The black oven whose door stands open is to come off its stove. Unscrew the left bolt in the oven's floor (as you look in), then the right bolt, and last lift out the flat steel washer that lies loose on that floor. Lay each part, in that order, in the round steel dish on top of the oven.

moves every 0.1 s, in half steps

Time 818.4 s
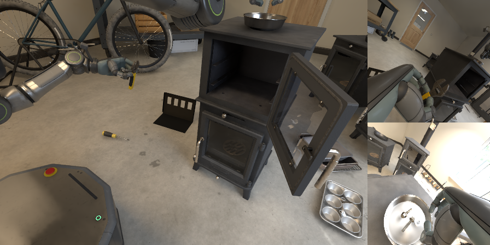C537 R569517438512599496596488475012t521535628i521577630m508551587r488547576l474547567e507513381 L450587453583533455451506413004t521462629i522433630m508447574r488448566l474450560e341591390

R469466473521468474500i500499500r500501502l501500502 L460516549510482536500
R460474459520466475500l501500502 L464516549510482536500
R450488440519464479500 L470516546508482535500
R444498427515464482500l500499501 L477516545507484533500
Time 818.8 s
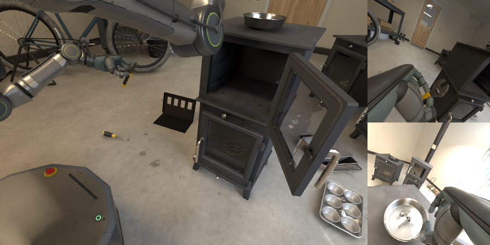C537 R565513434525596511597476491011t521535628i521576630m508551588r488548578l474547570e507528373 L444591462578551465458501409004t521462629i522433630m508447574r488448566l474450560e339590394

R438508416515462484500l500499501 L483518545507484533500
R432512408515460484500 L489520547507482533500
R429514400515458482500 L494524549506480534500
R426514395517456483500 L502526552505478536500
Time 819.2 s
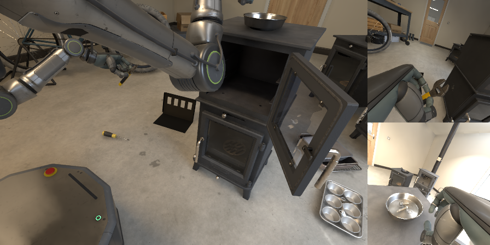C537 R555514421531592525594466509011t521535628i521576630m508551588r488548578l474546571e508544358 L441595470571565474467497406004t521462629i522433630m508447574r488448566l474450560e342590398

R425518392516454485500 L507528554503478537500
R423522392516454487500 L513530556503478537500
R423534394512454492500 L515530557503478537500
R425548399506454500500 L517530558504478536500
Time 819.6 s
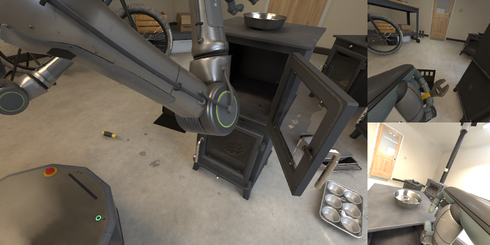C537 R544517405531586540586456527011t521535628i521576630m508551588r488548578l474546571e513555332 L442600479559579482480493402004t521462629i522433630m508447574r488448566l474450560e351587403

R431564405500458511500 L519530556504478536500
R438576415494460521500 L519532556504478536500
R444586423489464528500m500501501 L519534556503478537500
R449590427488466532500 L519534556504478536500
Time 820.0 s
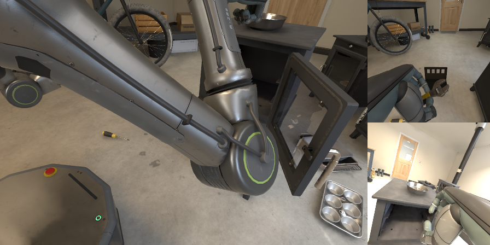C537 R533528391516588544581462545011t521535628i521576630m508551588r488548578l474546571e520554300 L444606489545589490493492401004t521462629i522433630m508447574r488448566l474450560e361583409

R450590430488468532500 L521534557504478536500
R450590430488468532500 L521532557504478536500
R452590430488466532500 L521532557503478537500
R452592430488466532500 L520534559503478537500
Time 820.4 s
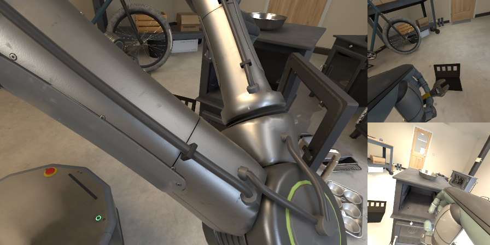C537 R524543380495592539576478561011t521535628i521576630m508552588r488548578l474546571e520547272 L447612499528596495507493400004t521462629i522433630m508447574r488448566l474450560e372577416

R453592431489466530500 L520534559503478537500
R453590433489468528500 L521534557504478536500
R459580439490470526500 L519530552502480533500
R466568449491476522500 L515524544503484527500
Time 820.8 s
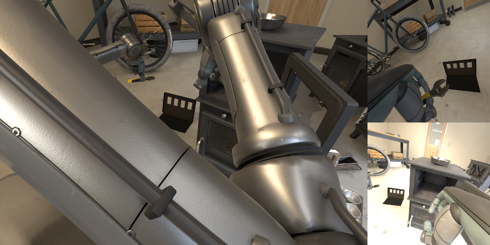C537 R516558369475592530566493575011t521535628i521576630m508552589r488548578l474546571e516541252 L449619508509600499520497402004t521462629i522433630m508447574r488448566l474450560e383567426

R476546463494482515500 L509516531503488520500
R487526478 L504508517
hold
hold
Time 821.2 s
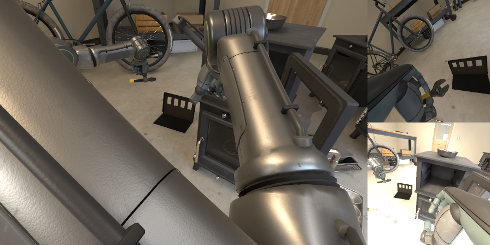C537 R513564365467591526560499580011t521535628i521576630m508552589r488548578l474546571e513539246 L450621513500600500525500403004t521462629i522433630m508447574r488448566l474450560e389560431

hold
hold
hold
Lt501476486
R497498501
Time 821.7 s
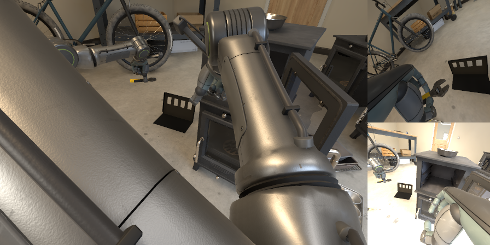C537 R513564364466591526560500580011t521535628i521576630m508552589r488548578l474546571e513539246 L450621512500600500525500403004t521462629i522433630m508447574r488448566l474450560e389560431

hold
hold
hold
hold
R498500499 L498500499
